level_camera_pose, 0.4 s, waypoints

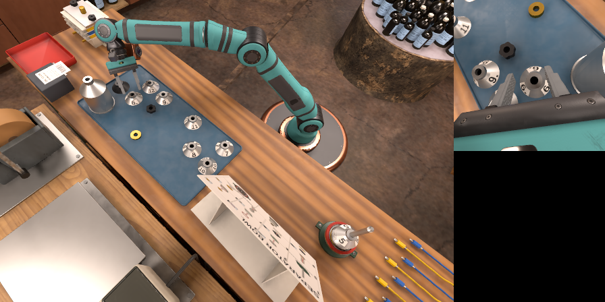R -337 807 699, 27 77 -59, -91 0 -41, 54. Base. Camera 874, 7 88 46, 100 -8 0
R416702425527577441409500459054 B500500500

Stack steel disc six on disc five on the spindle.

R415704426526577441409500459054
